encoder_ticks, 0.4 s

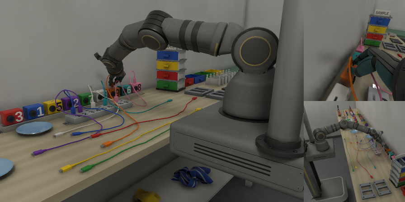R joints -19 76 -47 54 -5 30 123, 724 -134 85, 63 -4 -77, -2 -100 4, 4, tips 14 28 104, 13 51 106, 6 38 53. Torso joints 536. Base. Camera -169 653 326, 62 -74 -26, -76 -65 0
1834,2910,1514,2659,1986,2390,3451,4,14,28,104,13,51,106,6,38,53,536,0,0,2048

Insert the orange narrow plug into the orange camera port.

1827,2867,1529,2721,1990,2348,3428,13,14,20,104,13,59,105,6,37,56,536,0,0,2048
